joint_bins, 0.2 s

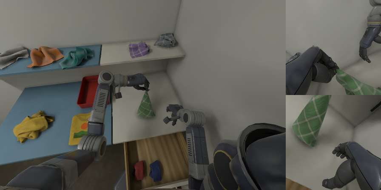R joints 13 -14 1 121 9 -71 -14, 383 -243 868, 0 0 -100, 100 0 0, 79, tips 15 0 124, 21 93 125, 4 94 125, -12 94 122, -28 95 107. L joints -13 38 -2 72 63 -79 -63, 521 -110 1005, 5 -50 -86, -8 86 -50, 0, tips 13 -46 121, 22 -49 125, 4 -46 125, -13 -47 122, -28 -49 109. Torso joints 636. Base. Head -10 52. Camera 112 -18 1490, 60 -10 -79, -17 -98 0

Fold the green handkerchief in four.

128 128 128 128 128 128 128 209 128 128 128 128 128 128 128 128 128 128 128 128 128 128 128 132 116 129 136 129 127 124 0 128 128 128 128 128 128 128 128 128 128 128 128 128 128 128 128 128 128 128 128 128
